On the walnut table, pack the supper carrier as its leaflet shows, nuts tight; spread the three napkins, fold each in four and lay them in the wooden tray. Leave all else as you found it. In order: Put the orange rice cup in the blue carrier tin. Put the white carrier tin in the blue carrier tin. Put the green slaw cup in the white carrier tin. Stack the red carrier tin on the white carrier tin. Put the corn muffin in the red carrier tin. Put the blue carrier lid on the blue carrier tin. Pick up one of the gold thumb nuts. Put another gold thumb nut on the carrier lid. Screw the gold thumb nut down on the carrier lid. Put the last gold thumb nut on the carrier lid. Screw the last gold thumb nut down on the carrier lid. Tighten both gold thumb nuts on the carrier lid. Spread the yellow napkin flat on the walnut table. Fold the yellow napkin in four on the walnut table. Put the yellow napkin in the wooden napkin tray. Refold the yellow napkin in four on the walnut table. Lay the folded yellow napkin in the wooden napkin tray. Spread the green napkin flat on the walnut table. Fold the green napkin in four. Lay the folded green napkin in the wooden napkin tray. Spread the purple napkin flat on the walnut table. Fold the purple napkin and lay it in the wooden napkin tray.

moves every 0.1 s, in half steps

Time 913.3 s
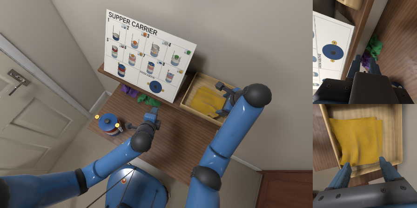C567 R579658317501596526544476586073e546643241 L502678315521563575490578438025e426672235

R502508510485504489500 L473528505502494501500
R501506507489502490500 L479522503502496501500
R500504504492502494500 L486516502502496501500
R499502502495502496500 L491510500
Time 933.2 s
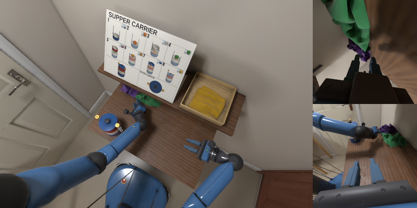C567 R544703281421546541546500589027e534681200 L470745358477548585441562449028e438680254

L504504491490516522500
L502506490490516522500
L501504489490516522500
L501502489490516522500
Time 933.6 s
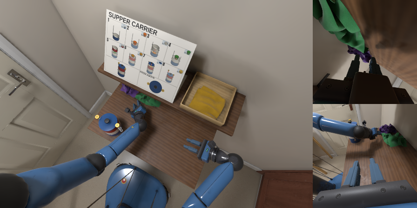C567 R544703281421546541546500589027e534681200 L470746356479551584427549452028e436681252

L502502490489516524500
L502504490490516522500
L502506490490516522500
L502506492492516521500
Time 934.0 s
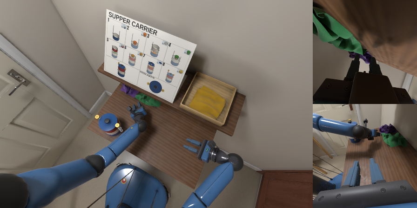C567 R544703281421546541546500589027e534681200 L471747354481554582413529460028e435681251

L500504496492514521500
L500506496493514519500
L501506498494514517500
L499508497493514519500
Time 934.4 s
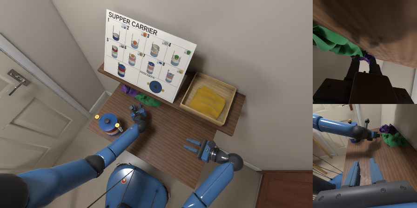C567 R544703281421546541546500589027e534681200 L471748353482556581406514469028e435682250

L501508498495514520500
L501508498497512516500
L501504498497510512500
L499502497497508507500
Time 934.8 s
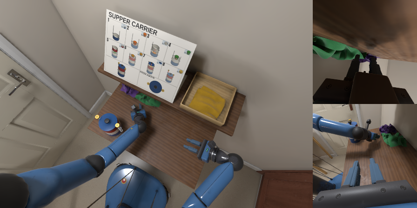C567 R544703281421546541546500589027e534681200 L471750353482556581403502477028e435682251

L498502499497504505500
hold
hold
hold
L500498500499502502500
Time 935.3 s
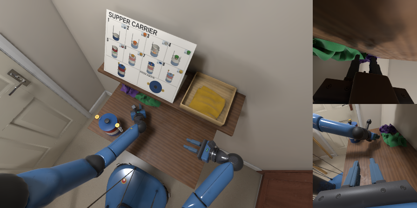C567 R544703281421546541546500589027e534681200 L471750353482556581402500478028e435682251

L500498504498504504503
L500498509497506507500
L499496513494508508504
L499494517492510512500
